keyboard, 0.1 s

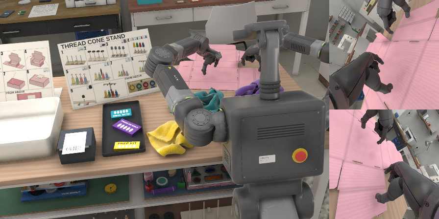R 381 823 1572, 5 98 19, -77 -9 63, 48, tips 15 4 123, 15 90 124, 6 44 75, -10 41 66, -22 39 60. L 178 821 1564, -9 98 19, -68 8 -73, 47, tips 15 -5 122, 14 -90 124, 6 -44 74, -10 -40 66, -21 -39 59. Base. Camera 856, -3 56 83, 100 5 0

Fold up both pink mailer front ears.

R> a3 r1 s5 k1 e2 z4 thumb 0 -1 0 index 0 1 0 L> a6 r1 s2 k1 e1 z4 thumb 1 1 0 index 0 -1 0
